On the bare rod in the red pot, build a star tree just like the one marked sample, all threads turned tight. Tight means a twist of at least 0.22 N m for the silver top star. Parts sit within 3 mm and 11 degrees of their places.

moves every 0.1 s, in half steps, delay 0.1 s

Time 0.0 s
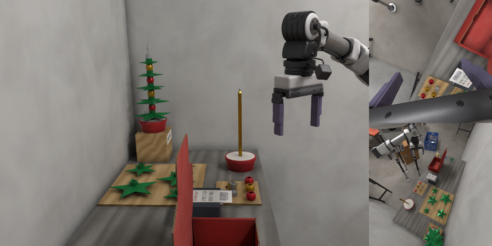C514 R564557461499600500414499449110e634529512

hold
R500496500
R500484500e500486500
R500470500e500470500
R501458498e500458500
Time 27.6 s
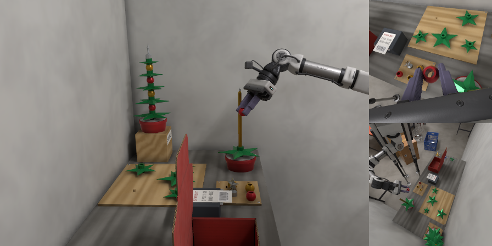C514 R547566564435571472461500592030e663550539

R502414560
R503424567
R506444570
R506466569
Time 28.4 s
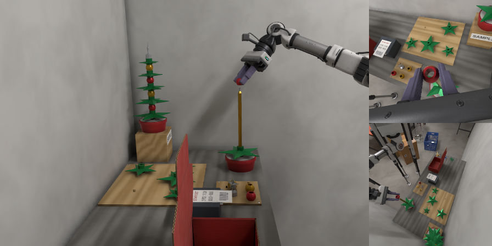C514 R548546587435571472461500592030e649536545

hold
hold
R500502500502500501500
R500504500
R501508503
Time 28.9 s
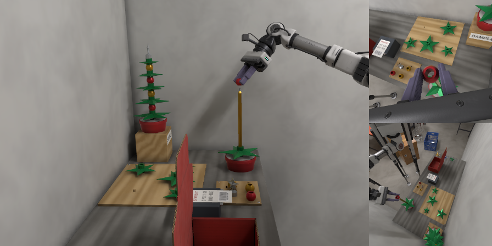C514 R548546587435571473461500592030e648536545

R499510502
R500510500
R501510498
R500510500
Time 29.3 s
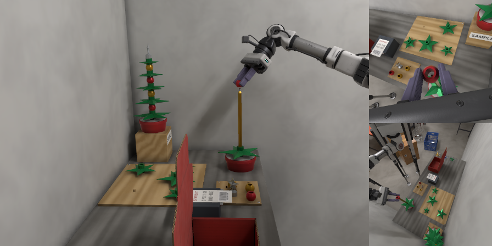C514 R548548588435571473461499592030e649537545

R500510500
R500510500
R500510500
R500510500
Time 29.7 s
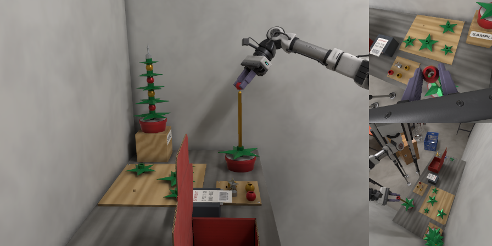C514 R548550588435571473461499592030e649538545

R500510500
R500510500
R500510500
R502510501
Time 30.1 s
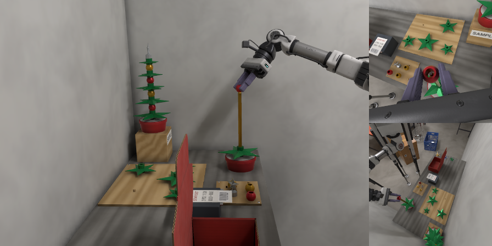C514 R548552588435571473461499592030e649539545

R502510501
R500508500
hold
R500502500
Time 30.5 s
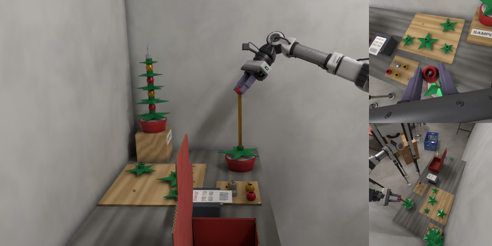C514 R548554588435571473461499592030e650540545

hold
hold
R500524500
R500552500
R499578502
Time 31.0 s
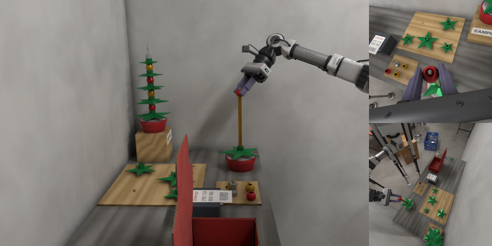C514 R548556588435571473461499592030e650541545

R499592502
R499602502
R499604502
R499604502
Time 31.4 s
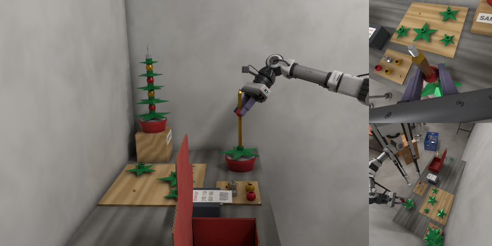C514 R548578588435571473461499592030e652552543

R499600502
R499590502
R499576502
R499554502
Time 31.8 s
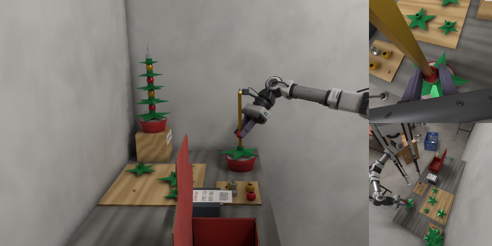C514 R548598588435571473461499592030e652563541

R499536502
R499516502
R499504502
hold
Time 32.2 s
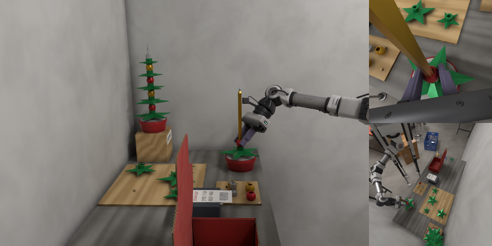C514 R548604588435571473461500592030e651567540

hold
R499500502500502500515
hold
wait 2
R512492503
